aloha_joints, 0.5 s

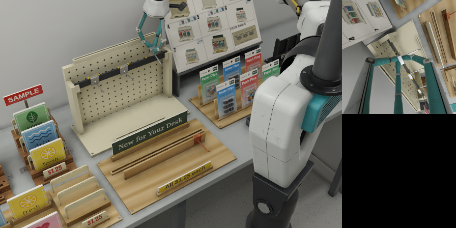R joints 91 47 -85 82 -97 88 111, 629 -239 267, 16 -3 -99, -24 97 -6, 6, tips 0 -8 198, 12 9 200, -5 0 196. Torso joints 498. Base. Camera -210 652 1048, 48 -57 -66, -76 -65 0
[1.580, 0.813, -1.490, 1.432, -1.698, 1.539, 1.937, 0.03, 0.000, -0.008, 0.198, 0.012, 0.009, 0.200, -0.005, 0.000, 0.196, 0.498, 0.000, 0.000, 0.000]

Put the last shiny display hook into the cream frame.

[1.583, 0.806, -1.510, 1.407, -1.701, 1.511, 1.924, 0.00, 0.000, 0.001, 0.195, -0.002, -0.005, 0.193, 0.005, 0.000, 0.193, 0.501, 0.000, 0.000, 0.001]
